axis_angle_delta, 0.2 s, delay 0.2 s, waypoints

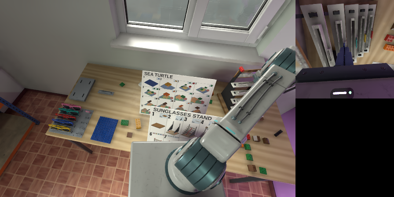R 497 -485 170, -1 7 -100, -100 -9 0, 1. Base. Head 0 57. Camera -7 149 870, 54 0 -84, -1 -100 0

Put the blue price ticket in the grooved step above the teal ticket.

position: 0.0 0.1 -0.3; rotation: -1.00 0.01 0.00 4.0; gripper: 0.0
base: 0.0 0.0 0.0
head: -0.1 0.0
